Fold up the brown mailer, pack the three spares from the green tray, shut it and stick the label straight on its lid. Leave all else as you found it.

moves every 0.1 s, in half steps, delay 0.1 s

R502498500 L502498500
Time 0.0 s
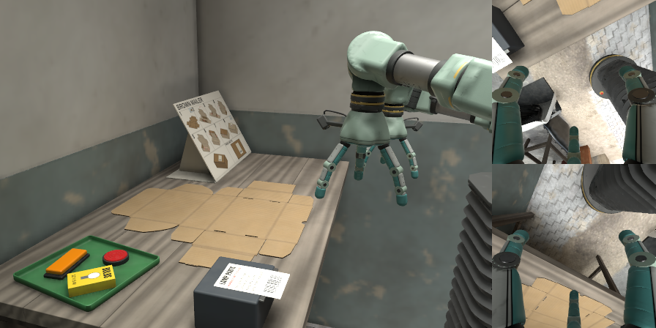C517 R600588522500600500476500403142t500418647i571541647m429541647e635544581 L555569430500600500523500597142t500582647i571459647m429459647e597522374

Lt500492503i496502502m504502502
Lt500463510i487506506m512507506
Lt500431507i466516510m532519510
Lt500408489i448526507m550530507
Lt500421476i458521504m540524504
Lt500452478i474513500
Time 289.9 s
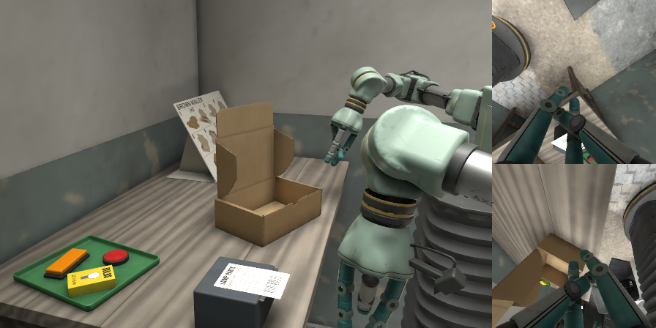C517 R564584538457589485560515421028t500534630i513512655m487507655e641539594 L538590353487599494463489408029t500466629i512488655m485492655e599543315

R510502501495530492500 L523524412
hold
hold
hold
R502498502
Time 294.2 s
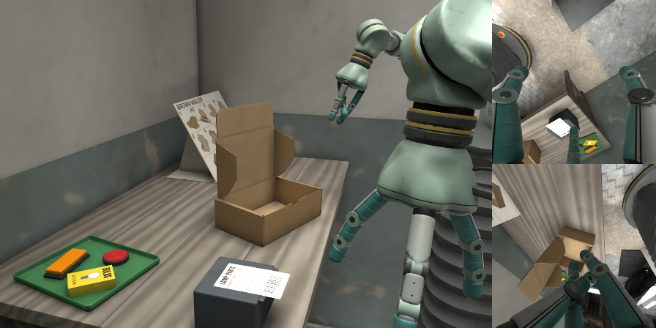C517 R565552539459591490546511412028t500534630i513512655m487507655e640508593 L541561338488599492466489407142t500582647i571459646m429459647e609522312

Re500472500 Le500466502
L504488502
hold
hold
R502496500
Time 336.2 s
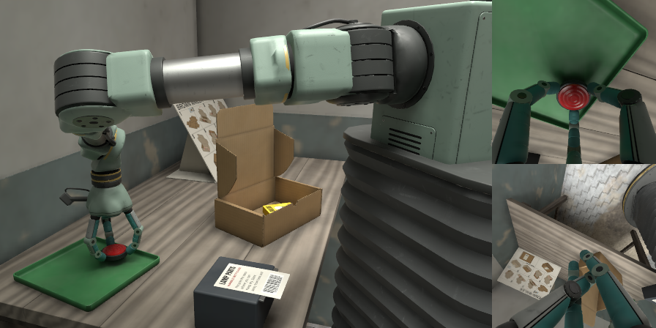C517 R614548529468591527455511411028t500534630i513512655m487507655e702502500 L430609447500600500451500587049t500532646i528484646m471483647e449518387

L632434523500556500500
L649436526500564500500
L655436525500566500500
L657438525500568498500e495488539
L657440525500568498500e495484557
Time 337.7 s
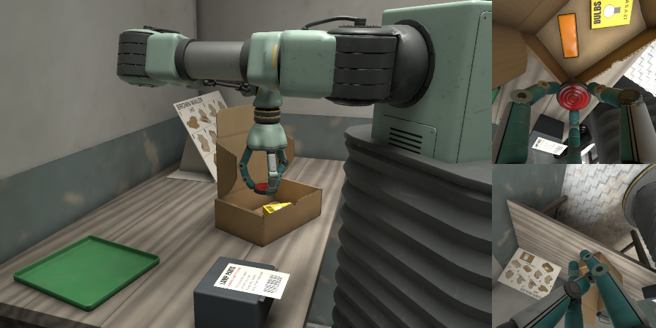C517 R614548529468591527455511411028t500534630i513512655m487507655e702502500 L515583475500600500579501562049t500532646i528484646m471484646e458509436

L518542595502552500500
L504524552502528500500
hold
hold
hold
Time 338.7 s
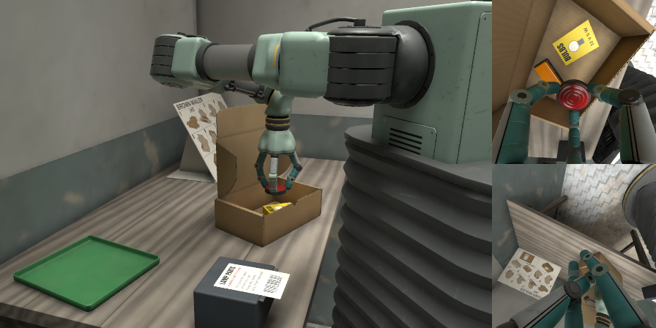C517 R614548529468591527455511411028t500534630i513512655m487507655e702502500 L520590492500600500595500531049t500532646i528484646m471484646e467512450

hold
hold
hold
L500524498
L500550498
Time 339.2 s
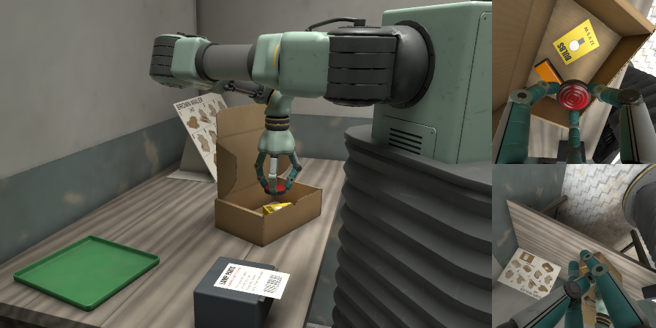C517 R614548529468591527455511411028t500534630i513512655m487507655e702502500 L520591492500600500595500531049t500532646i528484646m471484646e467512450

L500574496
L500578496
L500576496
L500570496
L500556498
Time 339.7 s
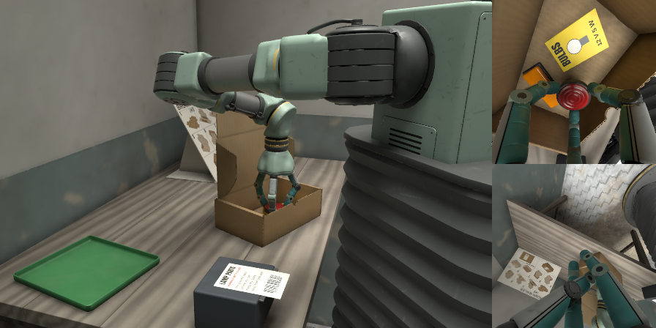C517 R614548529468591527455511411028t500534630i513512655m487507655e702502500 L520605492500600500595500531049t500532646i528484646m471484646e469520451

L500542498
L500530498
L500524496
L500516496
L500508498
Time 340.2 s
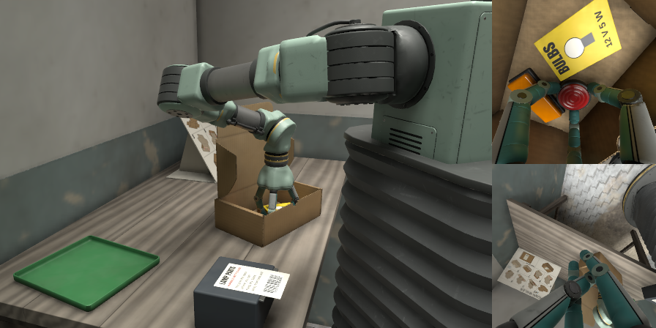C517 R614548529468591527455511411028t500534630i513512655m487507655e702502500 L520614492500600500595500531049t500532646i528484646m471484646e470526451

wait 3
Lt500496499i494503498m506504498
Lt500501500i499500500m501500500
Lt500501500i501499500m499499500
Lt500502500i502499500m498499500
Lt500503500i503498500m497498500
Lt500506500i506497500m495497500
Li507496500m495496500
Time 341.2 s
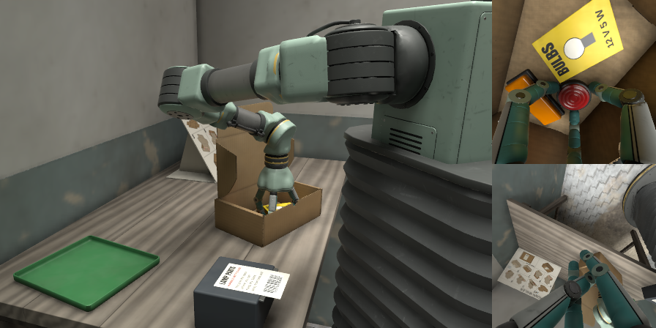C517 R614548529468591527455511411028t500534630i513512655m487507655e702502500 L520614492500600500595500531054t500535646i530483646m469483646e470527451

Lt500504500m495496500
Li505497500m497498500
Lm499500500
Lm501501500
hold
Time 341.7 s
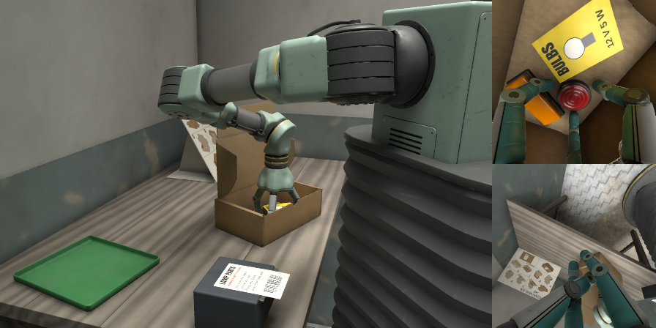C517 R614548529468591527455511411028t500534630i513512655m487507655e702502500 L520614492500600500595500531068t500540646i538478646m464479646e470527451

Li500500501
hold
Li499501501
hold
L500494496i498501500
R496492496502496498500 L500474496
R494488495504492498500 L500446498i498501500
R491484493506490496500 L500408498
R489484493508488495500 L500386498500496500500
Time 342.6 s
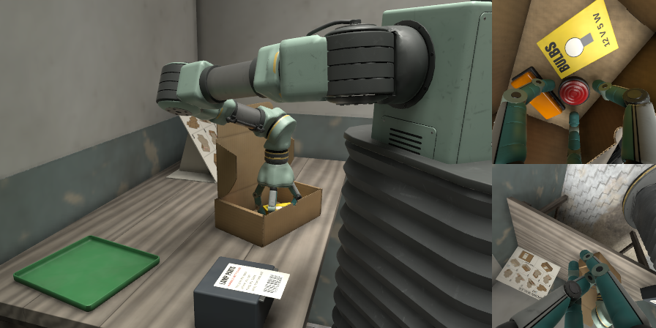C517 R614547529468591527458512410028t500534630i513512655m487507655e701502500 L520610492500600500595500531066t500540646i536479647m464480646e470525451

R489484493507488493500 L496380496504482500500
R489484493507488493500 L492386495508464499500
R491484493505488494500 L485400493512446497500
R489482493508488495500 L483410491516432497500
R489482491506488496500 L481416492518424495500
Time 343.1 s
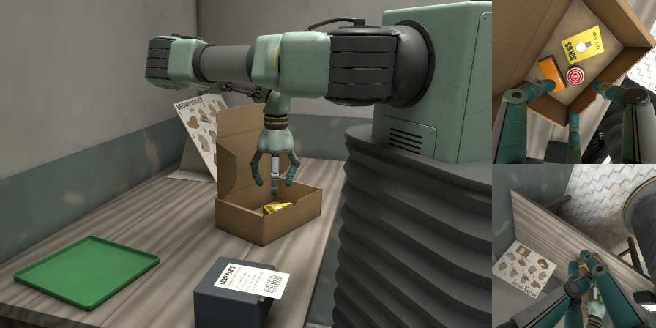C517 R612545528469591529466518408028t500534630i513512655m487507655e699500502 L519587492500600505587497550065t500540646i535480647m464480646e465512447

R489484493508488495500 L481418492517422493500
R489484493505488494500 L481418494517422491500
R490484495507488493500 L481420492517422489500
R489484493505488494500 L481420492517422487500
R491484493506488496500 L481418492519422484500
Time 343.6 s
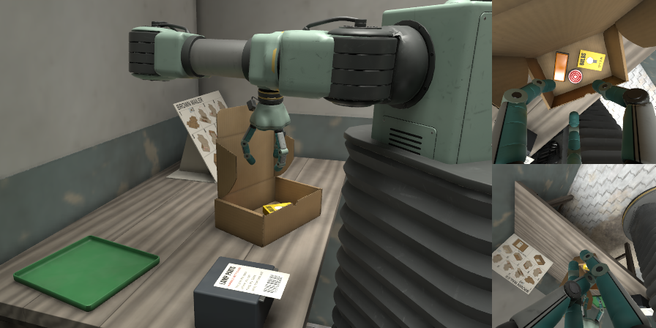C517 R610542527470590531475524406028t500534630i513512655m487507655e697497503 L515571491500598517548485587065t500540646i535480647m464480646e460508438

R491484493506488496500 L481418492519424482500
R491482493508488495500 L481418492518424480500
R491482493507488493500 L481420492518426478500
R489484493507488493500 L481418494518424476500
R489484493505486494500 L481420494518426474500
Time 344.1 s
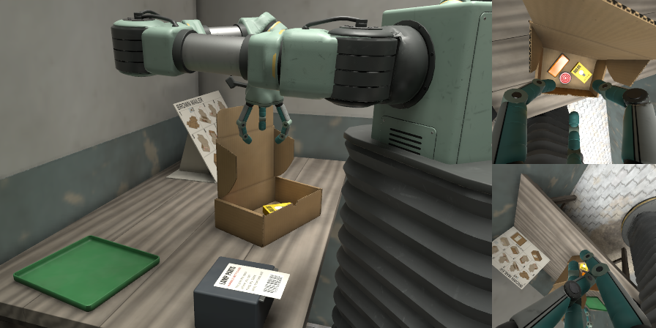C517 R608539526471590532484529406028t500534630i513512655m487507655e695495504 L511554490500595531494469595065t500540646i535480647m464480646e456504430

R490484495506488496500 L481418494518426470500
R492484495506488496500 L481420492517428468500
R492484495506488496500 L483422491516432471500
L487444493512450479500
hold
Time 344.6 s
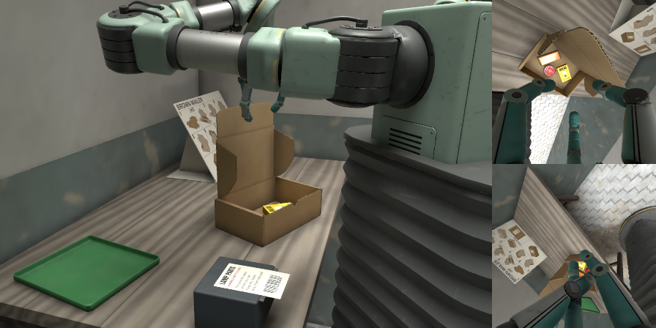C517 R606536525471590533494533406028t500534630i513512655m487507655e692492505 L507538489500591542442466574065t500540646i535480647m464480646e453502423

L498488498
R502498498
hold
hold
Lt500496501i499500501m502501501
Lt500481503i495502504m506503503
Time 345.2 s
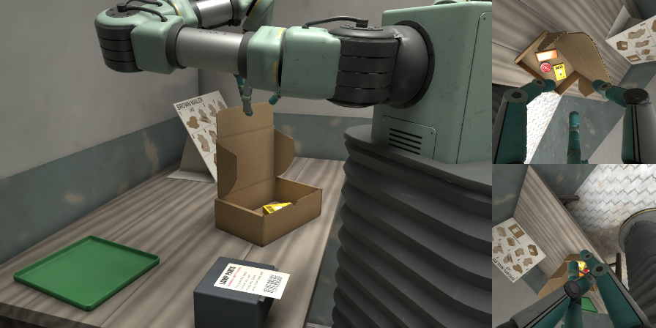C517 R605536525471590533495533406028t500534630i513512655m487507655e692492505 L506536489500590544436466569065t500540646i535480647m464480646e453501422

Lt500459501i488504507m513508508
Lt500443491i482506507m518511508
Lt500446482i482507504m516510505
Li488505502
Lt500484490
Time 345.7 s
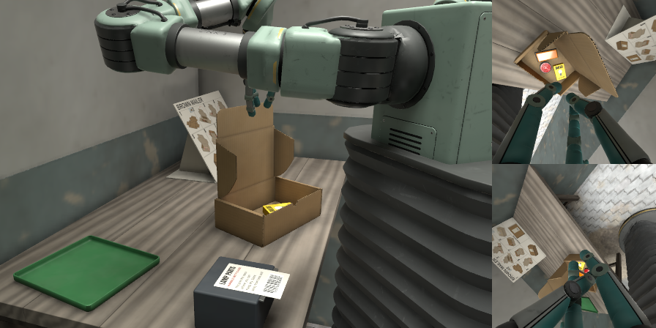C517 R605536525471590533495533406028t500534630i513512655m487507655e692492505 L506536489500590544436466569029t500485642i522483655m478488656e453501422

Lt500494496i495502500m503502500
Lt500496497
B500499503
B500496514
B501491529
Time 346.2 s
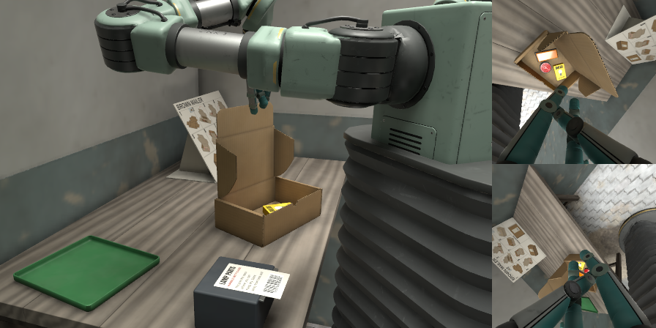C517 R605536525471590533495533406028t500534630i513512655m487507655e692492505 L506536489500590544436466569030t500467631i513487656m484492656e453501421

B501487545
B502483558
B502480569
B503477576
B503476579
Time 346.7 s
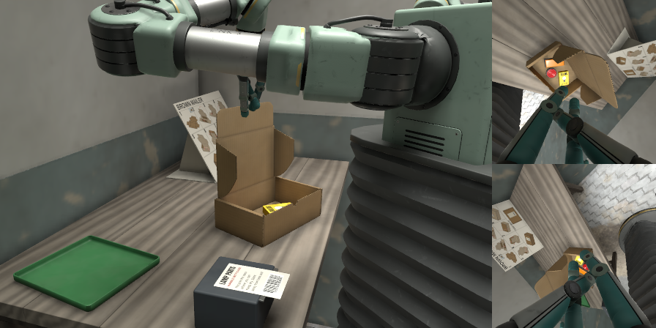C517 R592536528466590528510533406028t500534630i513512655m487507655e680492523 L500536477493590543426466558030t500466630i513487656m485492656e458501402

R502498498502500500500 B503476579
B503478575
B503480567
B502484556
B501487543
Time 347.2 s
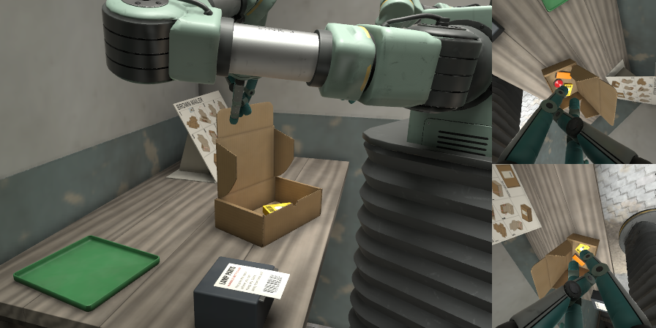C517 R569536529460590519534534412028t500534630i513512655m487507655e656491547 L494536456482590540413466536030t500466630i513487656m485492656e473501372

B501492528
hold
hold
hold
hold
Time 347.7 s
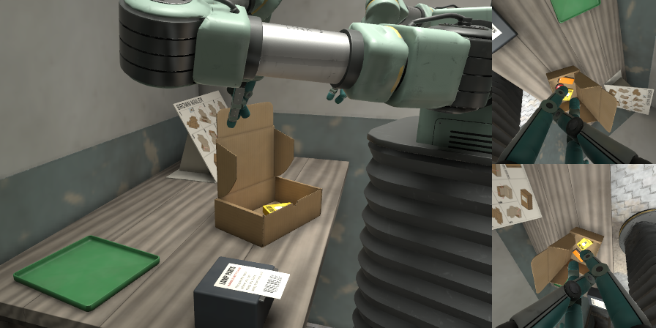C517 R562536528459590516541534415028t500534630i513512655m487507655e646491553 L493536449478590538410466529030t500466630i513487656m485492656e479501364

hold
hold
hold
R502506498e496510500 L502506500e500510502
R502522498e496526500 L502522498e500526502
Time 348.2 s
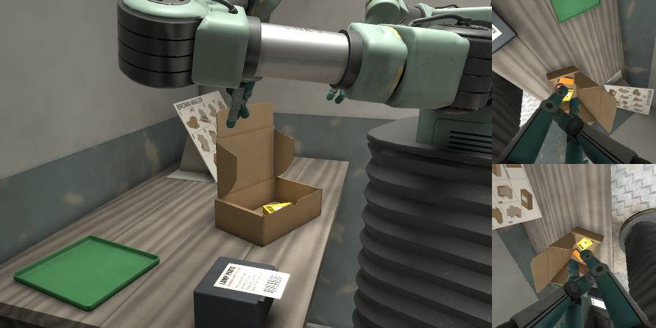C517 R562536528459590516541534415028t500534630i513512655m487507655e647491553 L493536449479590538410466529030t500466630i513487656m485492656e479501364

R502542498e496544500 L502542498e500546502
R502558498e498558502 L502558498e498560502
R502562500e498562502 L502564498e498562502
R502556500e498556502 L502556498e500556502
R502548498e498550500 L502548498e500550502
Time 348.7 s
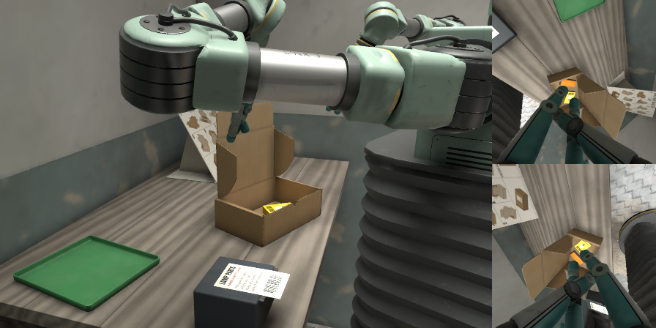C517 R562545528459590516541534415028t500534630i513512655m487507655e646500553 L492545449479590538410466529030t500466630i513487656m485492656e479509364

R502548498e496552500 L502546498e500552502
R502548498e496554500 L502548498e500552502
R502548498e496554500 L502550498e500554502
R502550498e498554500 L502550500e500554504
R502550498e498556500 L502550500e500556504
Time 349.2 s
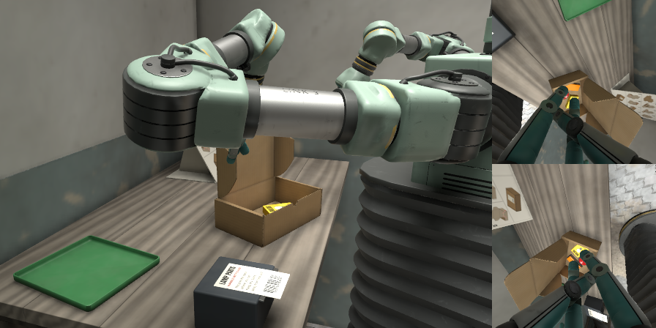C517 R562555528459590516541534415028t500534630i513512655m487507655e646510553 L492555449479590538410466529030t500466630i513487656m485492656e479520363

R502546498e498554500 L502544498e500554504
R502532500e498542498 L502532498e500542504
hold
hold
hold
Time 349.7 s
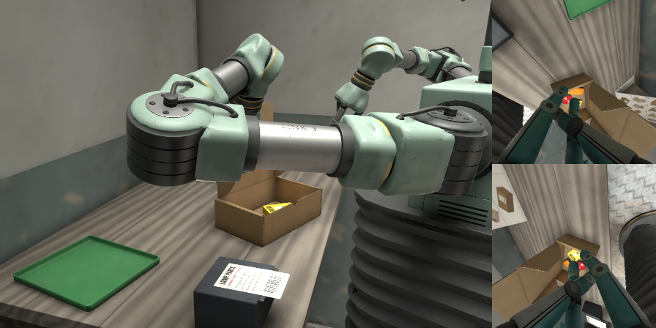C517 R562564528459590516541534415028t500534630i513512655m487507655e647520553 L492564449479590538410466529030t500466630i513487656m485492656e479529364

hold
hold
hold
R473514514490502497500 L504478544
R444528531482502496500 L505458588500502502500
R419542545471502492500 L509436628500506506500
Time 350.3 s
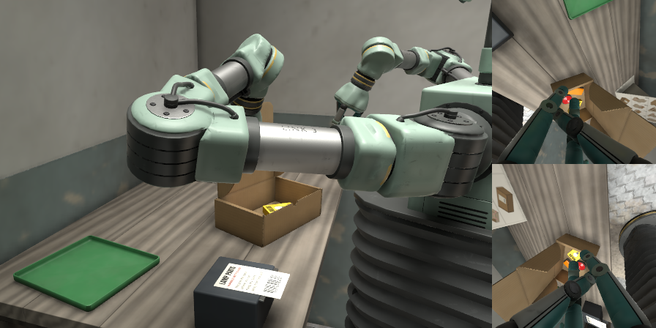C517 R561564528459590515541533415028t500534630i513512655m487507655e646520553 L492564449479590538410466529030t500466630i513487656m485492656e479529365

R412548553469502493500 L507430638499510512500
R414546553469504493500 L511422636500514518500
R414544549471504492500 L515416627500518522500
R415542545471504492500 L518412623500522524500
R413544545471504492500 L516410623500524526500
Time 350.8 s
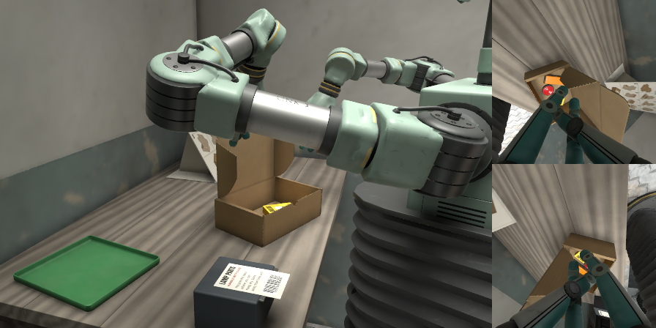C517 R544574538465594497541512409028t500534630i513512655m487507655e633527554 L494550477474588539416460535030t500466630i513487656m485492656e480517392

R412546548471504492500 L514416625500524526500
R412546549471504492500 L513422629500522526500
R414544547471502490500 L513444631500520524500
R417542545473504492500 L517464629500518524500
R438528531481502494500 L514484595500512518500
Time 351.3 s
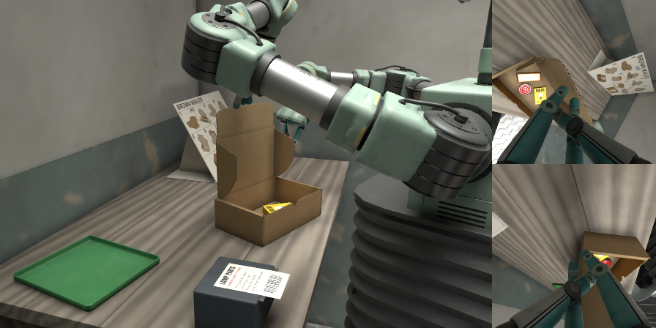C517 R526584548471593477539490408028t500534630i513512655m487507655e613533551 L496534503466584543431447548030t500466630i513487656m485492656e490503415

R465516517 L510494553
R490502505498502500500
L502496498
hold
R502496496500500500500
